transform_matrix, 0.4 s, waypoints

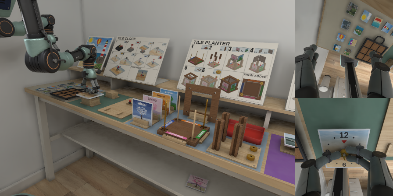R 425 -249 881, 0 0 -100, -30 -95 0, 10, tips 0 -15 129, 12 12 131, -12 13 131. L 625 161 1045, 0 0 -100, 0 -100 0, 126, tips 0 75 145, 12 -74 147, -12 -74 147. Base. Camera -519 -833 1207, 92 24 -31, 26 -96 4
right matrix: 0.953 -0.304 -0.002 0.425 -0.304 -0.953 -0.001 -0.249 -0.002 0.002 -1.000 0.881; gripper: 0.010; thumb: 0.000 -0.015 0.129; index: 0.012 0.012 0.131; middle: -0.012 0.013 0.131
left matrix: 1.000 0.000 -0.002 0.625 0.000 -1.000 0.001 0.161 -0.002 -0.001 -1.000 1.045; gripper: 0.126; thumb: 0.000 0.075 0.145; index: 0.012 -0.074 0.147; middle: -0.012 -0.074 0.147
base: 0.000 0.000 0.000

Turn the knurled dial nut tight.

right matrix: 0.952 -0.306 -0.002 0.425 -0.306 -0.952 -0.001 -0.249 -0.002 0.002 -1.000 0.892; gripper: 0.019; thumb: 0.000 -0.020 0.129; index: 0.012 0.017 0.131; middle: -0.012 0.018 0.131
left matrix: 1.000 0.001 -0.002 0.625 0.001 -1.000 0.001 0.161 -0.002 -0.001 -1.000 1.045
